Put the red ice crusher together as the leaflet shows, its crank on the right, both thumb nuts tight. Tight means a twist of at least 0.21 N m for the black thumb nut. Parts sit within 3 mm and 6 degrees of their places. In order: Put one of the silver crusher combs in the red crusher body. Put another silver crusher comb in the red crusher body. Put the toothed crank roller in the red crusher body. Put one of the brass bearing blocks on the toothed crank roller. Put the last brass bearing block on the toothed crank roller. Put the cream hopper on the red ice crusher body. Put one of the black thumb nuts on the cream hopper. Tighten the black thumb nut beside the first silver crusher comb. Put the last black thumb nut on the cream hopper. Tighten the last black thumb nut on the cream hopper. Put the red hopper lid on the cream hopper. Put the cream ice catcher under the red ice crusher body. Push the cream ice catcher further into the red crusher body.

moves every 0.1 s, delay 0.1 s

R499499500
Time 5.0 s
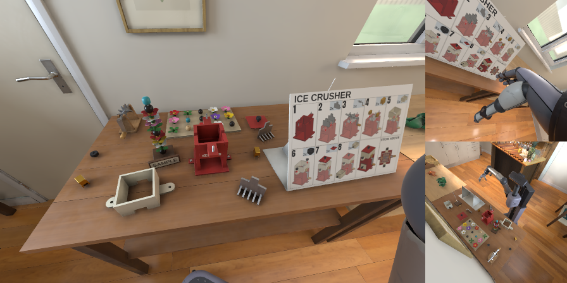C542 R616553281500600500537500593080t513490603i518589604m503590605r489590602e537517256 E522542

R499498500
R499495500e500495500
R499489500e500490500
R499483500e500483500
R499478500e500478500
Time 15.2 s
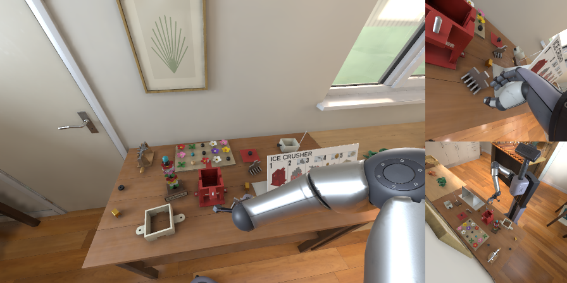C542 R530645311500600499548500587025t513520605i520558605m505558605r492534556e560541275 E522542

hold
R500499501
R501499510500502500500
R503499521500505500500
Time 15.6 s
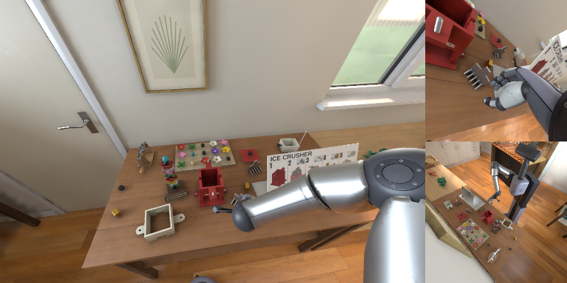C542 R530645312501600500548500588025t513520605i520558605m505558605r492534556e561541275 E522542

R505500536500507500500
R506501545500509500500
R505501546500509500500
R504500539500508500500
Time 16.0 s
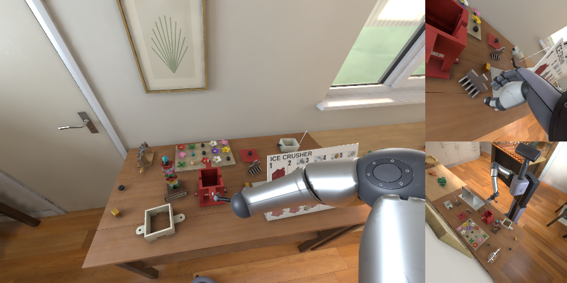C542 R531645323501600500555500584025t513520605i520558605m505559605r492534556e558544278 E522542

R502499525
R501499512
hold
hold
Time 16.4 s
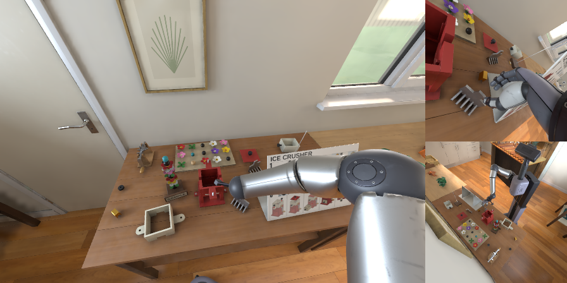C542 R532645331500600499559500580025t513520605i520558605m505559605r492534556e557546279 E522542

hold
R501509501500502500500
R501517502500504500500
R502524502e499521510
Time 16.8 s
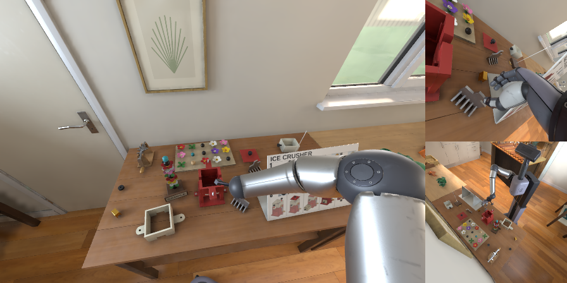C542 R533648331500600499561500579025t513520605i520558605m505559605r492534556e557547280 E522542

R501524502501503500500
R500521500
R499516500
R499510499
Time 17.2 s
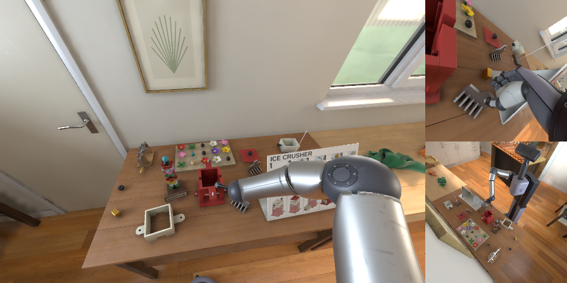C542 R533655332500600500563500578025t513520605i520558605m505559605r492534556e556553283 E522542

hold
hold
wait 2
Rt500506500i500496500m500495500
hold
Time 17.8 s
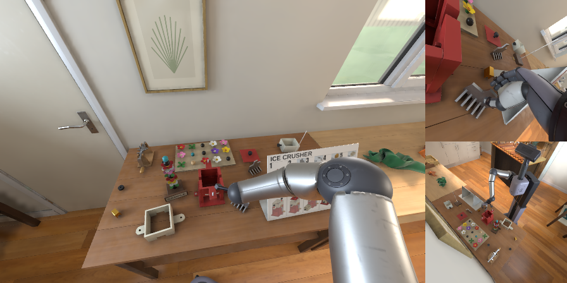C542 R533656332500600500563500578025t513520605i520558605m505558605r492534556e556554283 E522542

Rt500506500m500495500
Rt500506500i500496500m500495500
Rt500505500i500496500m500495500
Rt500505500m500495500
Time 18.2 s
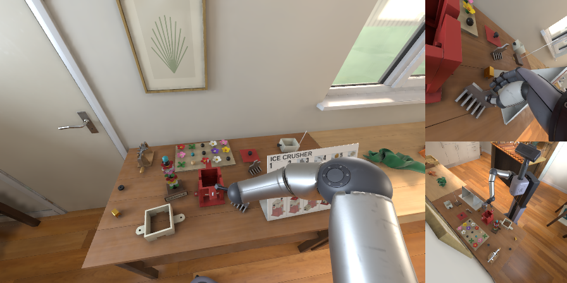C542 R533656332500600500563500578011t513528605i520553605m505551605r492534556e556554283 E522542

Rt500506500i500496500m500495500
Rt500506500i500496501m500495500
Rm500494500
Rt500500499i500495500m500499499
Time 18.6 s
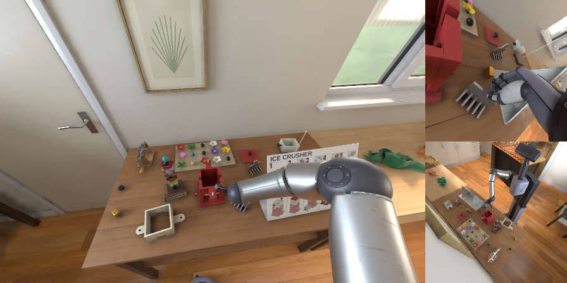C542 R533656332500600500563500578004t513532605i520549606m505548606r492534556e556554283 E522542

Rt500502499i500494500m500498499
Rt501511496i500496498m499495497r500500499
Rt501518494i499495497m499493497r500500497
Rt502522492i498493496m499491496
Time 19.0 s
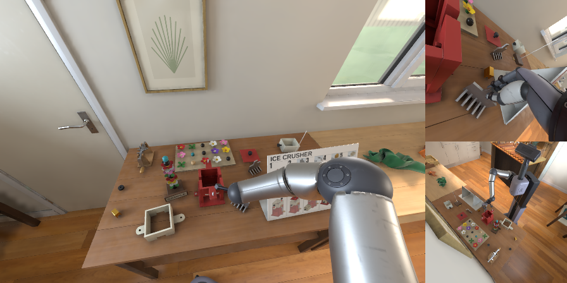C542 R533656332500600500563500578002t513532605i520546606m505546606r492534556e556554283 E522542

R499495500
R499486500t502519493i498491497r500500498
R499478500r500500498
R500474499r500500498
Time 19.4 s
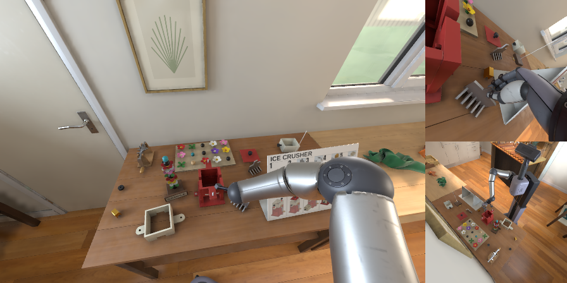C542 R533654332500600500563500578001t513534605i520547606m505547606r492534552e556552282 E522542

R499477499
Ri498491496r500500498
R499492500
hold
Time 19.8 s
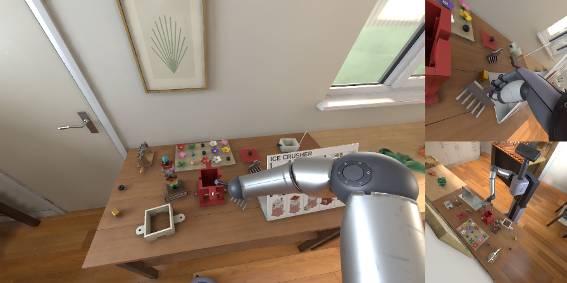C542 R533648332500600500563500578001t513534605i520547606m505547606r492534550e557548280 E522542

Rr500501498
hold
hold
hold
R500487499m500490495r500501499
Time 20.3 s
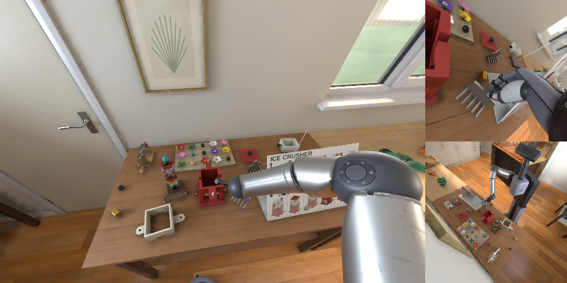C542 R533647332500600500563500578001t513534605i520547605m505547606r492535548e557548280 E522542

R499473499
R499455500500499500500
R497443500e509468477
R495435502500497500500e510467473
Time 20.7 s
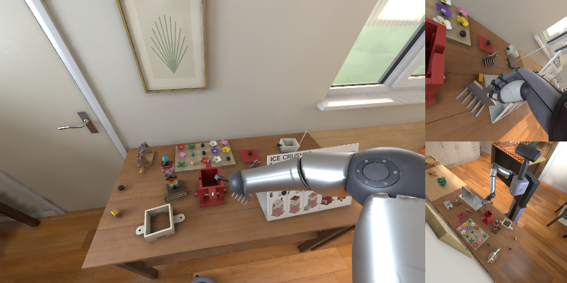C542 R533636332500600500562500578001t513534605i520547605m507547606r492536547e558540275 E522542

R492432504500496499500e508469473
R486432507499492499500e504473475
R480435510499489498500e500478480
R472446514499484497500e495486489
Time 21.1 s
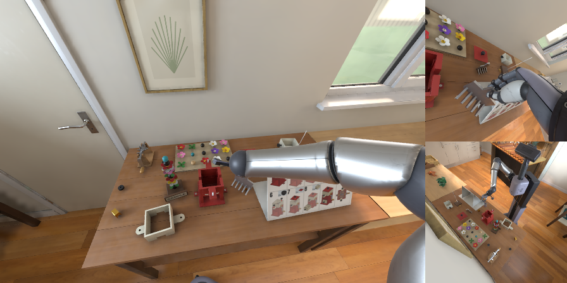C542 R529614334501600500556499583001t513534605i520547605m507547606r492536547e560531267 E522542

R466460517500480496500e490494499
R462479520500477495500e486502508
R461494521501477496500e484508514
R461507521501477496500e483513518
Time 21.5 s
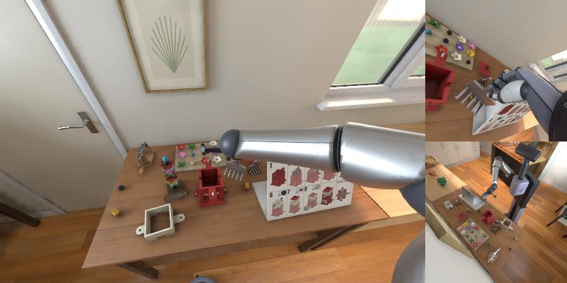C542 R517605341507600501532497595001t513534605i520547605m507547606r492536547e556530268 E522542

R461515521501477496500
R461518520501476496500
R461520520502476496500
R461520520502476496500
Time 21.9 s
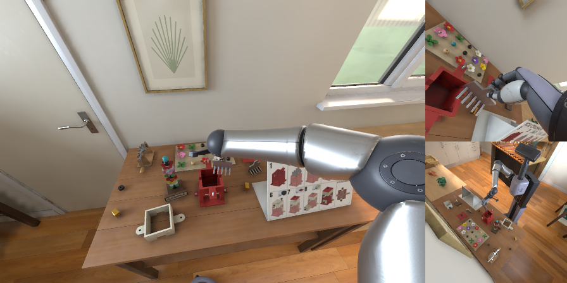C542 R506610347510599503509496599001t513534605i520547605m507547606r492536547e550536275 E522542

R463521519503478497500
R470523515502482498500e486523516
R478524511502487498500e490522514
R487518506501492499500e494515509
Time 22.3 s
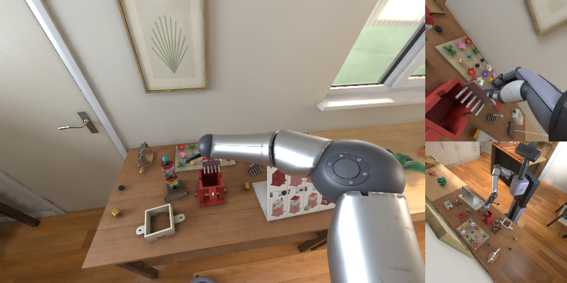C542 R496617353513599508487494599001t513534605i520547605m507547606r492536547e545543280 E522542

R494510502
hold
hold
R500499499
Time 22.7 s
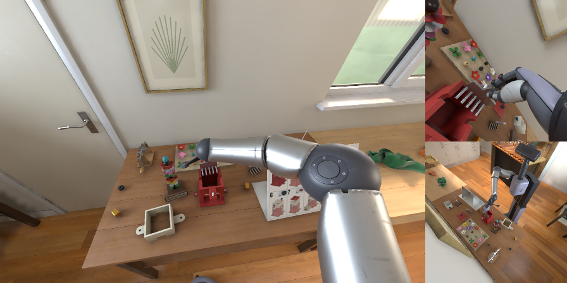C542 R494620354513599509483493598001t513534605i520547605m507547606r492536547e543545281 E522542

hold
hold
hold
R501498499
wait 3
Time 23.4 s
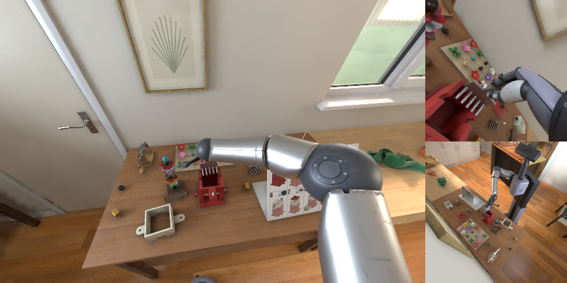C542 R494620354512599509484493598001t513534605i520547605m507547606r492536547e544545281 E522542

hold
R500501499
R500503499500501499500
R500505498500502498500
R499505500
R499504502
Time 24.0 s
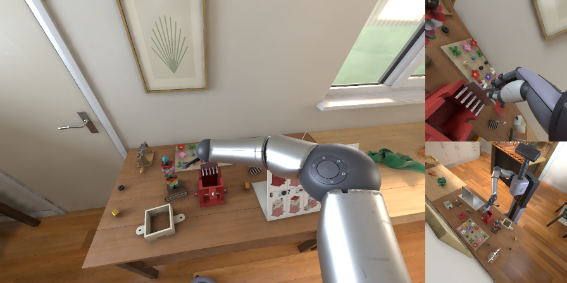C542 R495621354514599509485493599001t513534605i520547605m507547606r492536547e543545282 E522542

R498502503499500500500
R499501502499500501500
R500502500499500503500
R502503499499500505500t503519492i498492497
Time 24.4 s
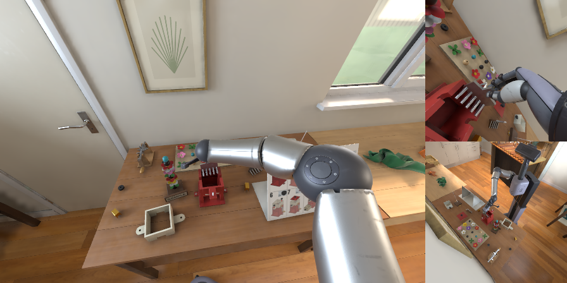C542 R494622354514599508485494599001t513534605i520547605m507547606r492536547e542546282 E522542

R504504499499500507500
R505504500499500507500
R505505500500500506500
R503506500499500504500
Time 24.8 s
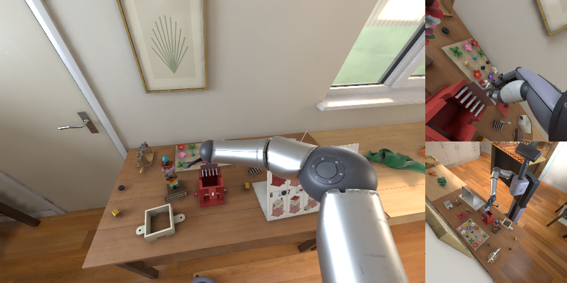C542 R495624354507600507486494599001t514534605i521547606m507547606r492536547e546548282 E522542

R501507500
R500507500498500500500
R499506500
R499506500
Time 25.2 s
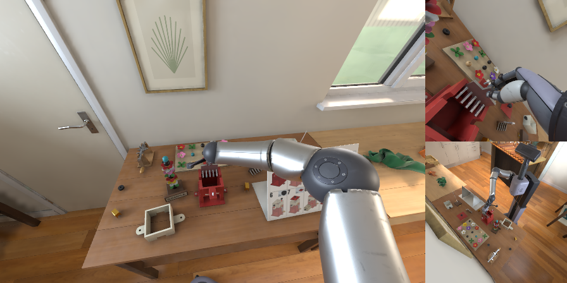C542 R496627355504600505486496599001t514534605i521547606m507547606r492536547e546549283 E522542

R500506499499500500500
R500507499498500500500
R500507499
R499507499
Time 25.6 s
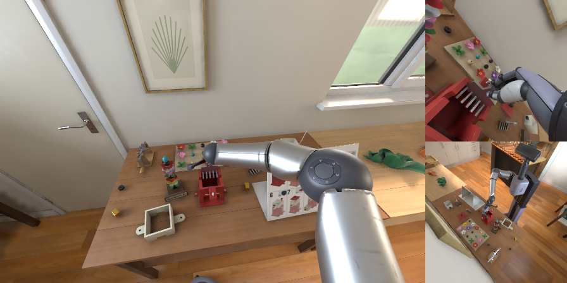C542 R496629355505600503486497599001t514534605i521547606m507547606r492536547e546551284 E522542

R499506499
R499506499
R499506499
R500507499e501506502
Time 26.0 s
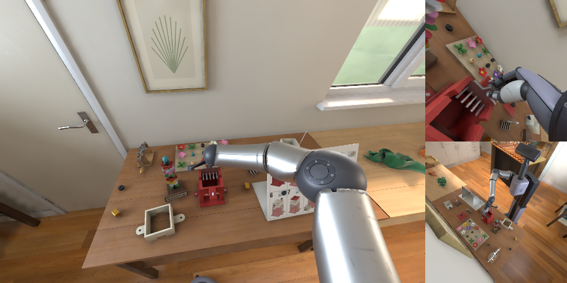C542 R496631355505600503486498599001t514534605i521547606m507547606r492536547e545552284 E522542

R500507499e501506502
R500507499e501506502
R500506500
R499506499
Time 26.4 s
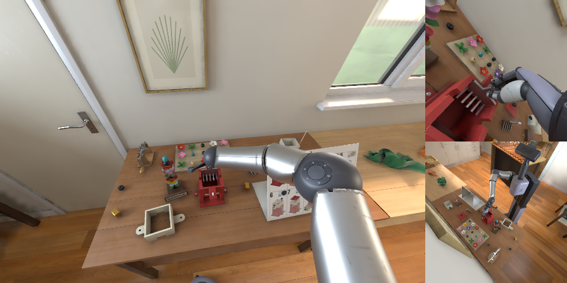C542 R496634354505600503486498599001t514534605i521547606m507547606r492536547e545554285 E522542

R499507499
hold
R500503499
hold
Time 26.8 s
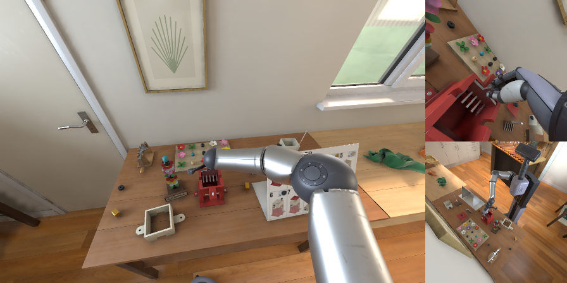C542 R496636354505600503486498599001t514534605i521547606m507547606r492536547e545555285 E522542

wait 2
Rt501512496i499495498m498493497
Rt500503499i500499499m500498499
Rt500499500i500501500m500501500
Rt500498500i500502500m501502500
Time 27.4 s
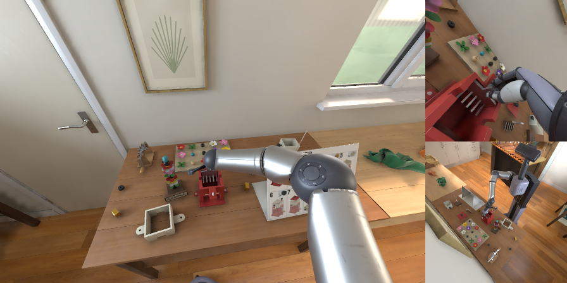C542 R496636354505600503486498599003t514532605i521548605m506548606r492536547e545555285 E522542

Rt500497500i500504500m500504500
Rt500494500i500505500m500505500r500500501
Rt500490499i499509500m499509499r500499504
Rt499492499i499505500m499506499
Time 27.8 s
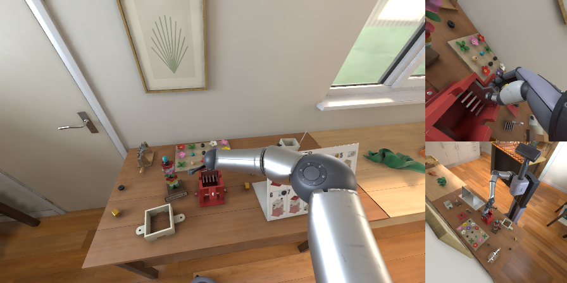C542 R496636354505600503486498599014t514527605i521554606m506553606r492536548e545555285 E522542

Rr500499505
Rr500499504
R500496499r500499504
R500485500
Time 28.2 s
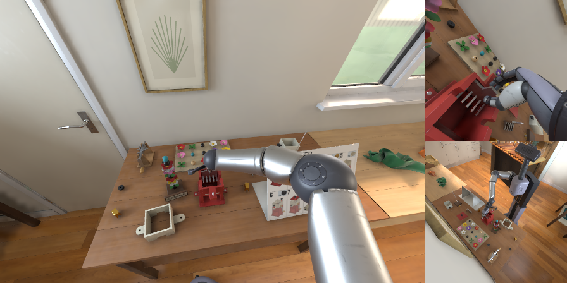C542 R496636354505600503486498599022t513522604i520557605m506557605r492534554e545555285 E522542

R500470500
R499453500
R499441499e509474487
R499434499e510474486
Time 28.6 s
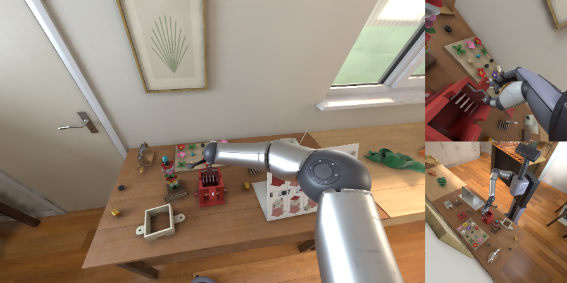C542 R496623355505600503486498599022t513522604i520557605m506557605r492534555e547548282 E522542

R499435499e510477487
R500443499e507481489
R499456499e504486491
R499473499e502492495
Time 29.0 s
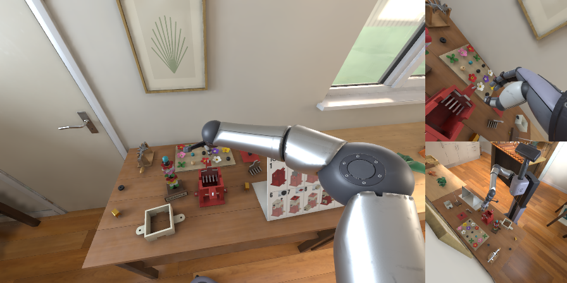C542 R496604355505600503486498599022t513522604i520557605m506557605r492534555e549541279 E522542

hold
hold
R500499500
hold
hold
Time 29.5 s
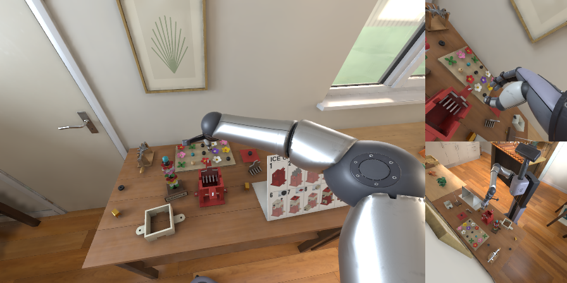C542 R496601355505600503486498599022t513522604i520557605m506557605r492534555e550541278 E522542

B500499502
B500496508
B500491516
B500486523
B501482530
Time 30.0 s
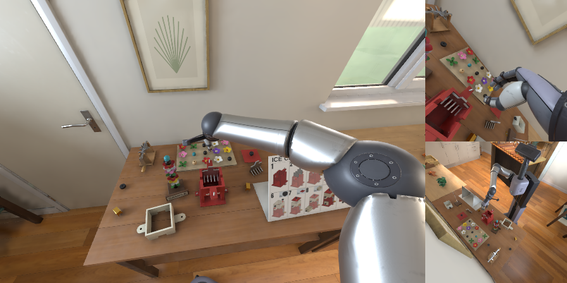C542 R496601355505600503486498599022t513522604i520557605m506557605r492534555e550541278 E522542

B501478538
B501475545
B501471552
B502468558
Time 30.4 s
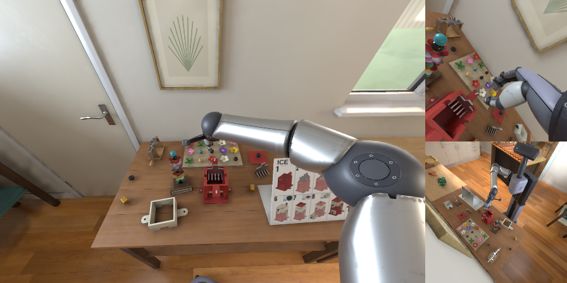C542 R496601355505600503486498599022t513522604i520557605m506557605r492534555e550541279 E522542

R500499499 B502464563
B502461568
B503458573
B503457577
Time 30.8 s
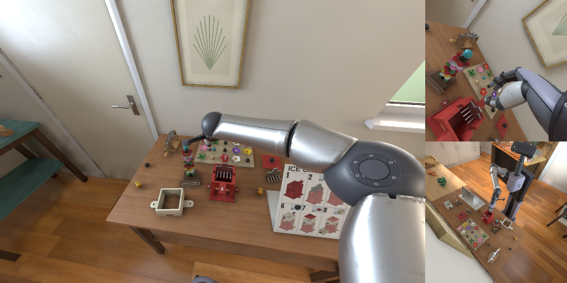C542 R496601355505600503486498599022t513522604i520557605m506557605r492534555e550541279 E522542

B504455581
B504453584
B504451586
B503451587
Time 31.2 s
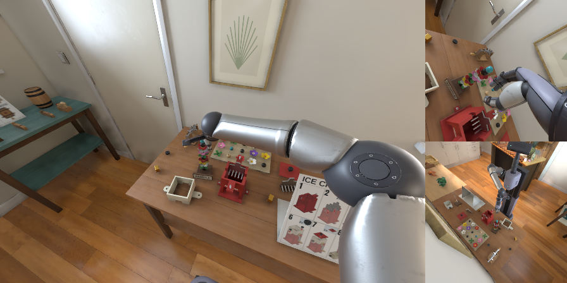C542 R496601355505600503486498599022t513522604i520557605m506557605r492534555e550541278 E522542

B504450588
B504450588
B504450588
B504451587
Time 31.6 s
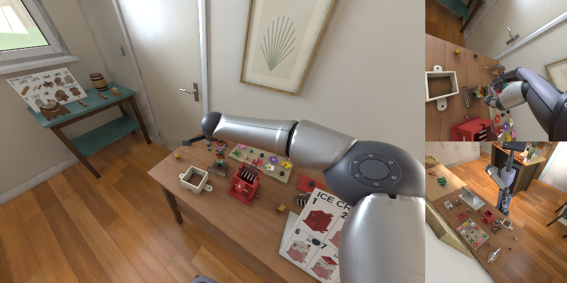C542 R496601355505600503486498599022t513522604i520557605m506557605r492534555e550541278 E522542

B504452585
B504454582
B503456579
B503458576
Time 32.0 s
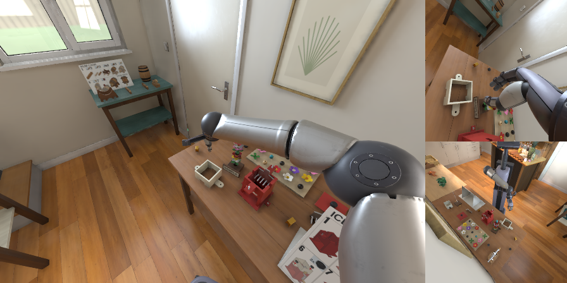C542 R496601355505600503486498599022t513522604i520557605m506557605r492534555e549541278 E522542

B503460571
B503462566
B502465561
B501469555
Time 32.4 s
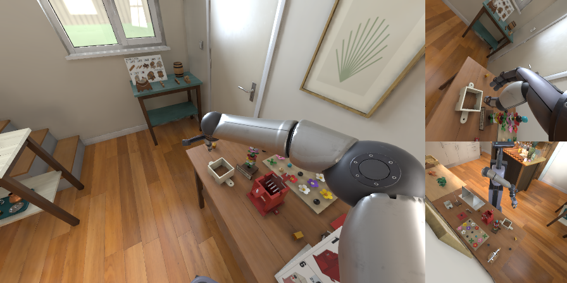C542 R496601355505600503486498599022t513522604i520557605m506557605r492534555e549541278 E522542

B501473548
B501477542
B501481535
B500485527
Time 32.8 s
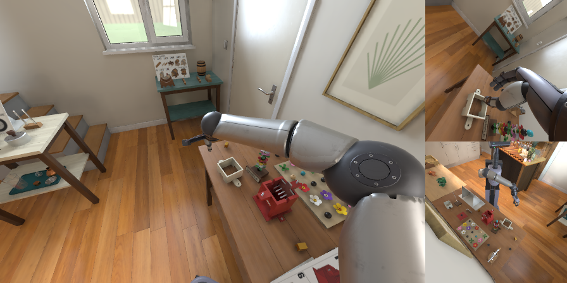C542 R496601355505600503486498599022t513522604i520557605m506557605r492534555e549541279 E522542

B500489520
B500493512
hold
hold
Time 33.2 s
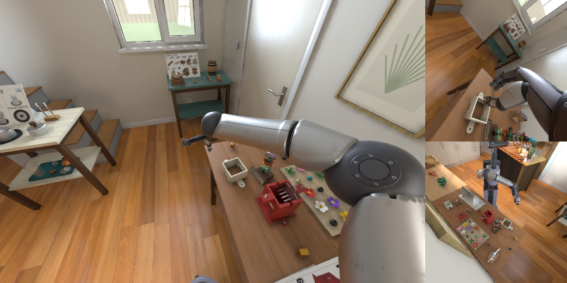C542 R496601355505600503486498599022t513522604i520557605m506557605r492534555e549541278 E522542

hold
hold
hold
hold
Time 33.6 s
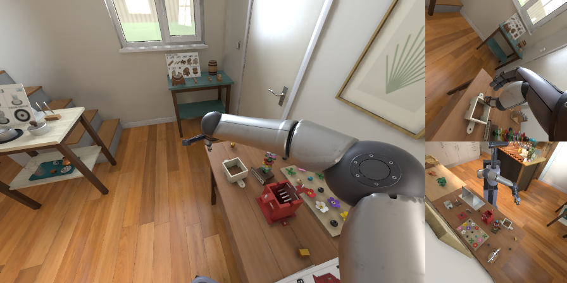C542 R496601355505600503486498599022t513522604i520557605m506557605r492534555e550541278 E522542

E491501
E468504
E435509
E400514
E374518
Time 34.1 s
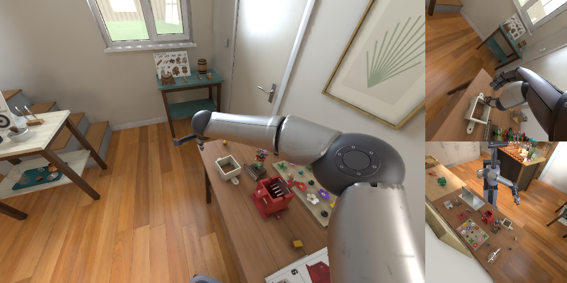C543 R477601353504600504471498596022t513522604i520557605m506557605r492534555e542540285 E513543

E359519
E360519
E375517
E404513
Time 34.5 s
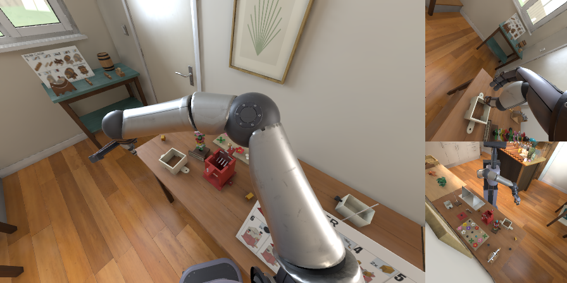C548 R409599317501600505420498560022t513522604i520557605m506557605r492534555e501538300 E477548

E441508
hold
hold
hold
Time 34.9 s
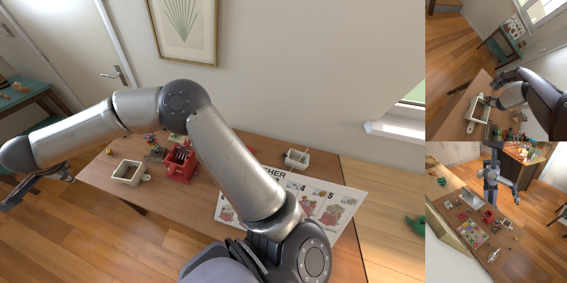C550 R393599298500600506410498543022t513522604i520557605m506557605r492534555e487538300 E465550

hold
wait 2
R501486500t500498500i500502500m500502500
R505474501500498500500
R518466506500493500500
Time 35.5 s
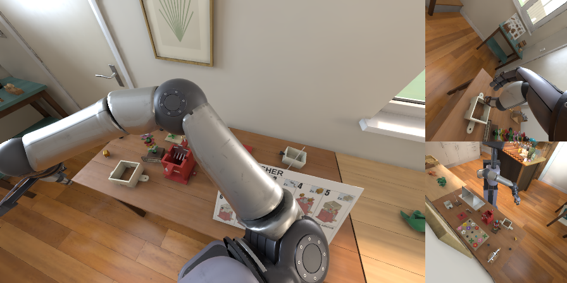C550 R393597297500600505409498542023t513521604i520557605m506558605r492534555e487537299 E465550

R533470511500486500500
R546486517500481500500e552499536
R554504521499477500500
R557517522499476500500
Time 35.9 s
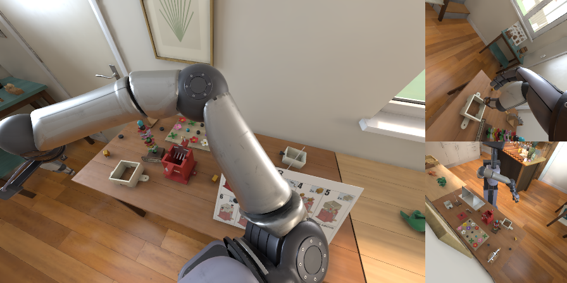C550 R403589301499600506404498528026t513520604i520558605m506559605r492534555e502535309 E465550

R558523522499475499500
R558524521499475499500
R558525521499475499500e560536528
R558525521499475499500e559540523
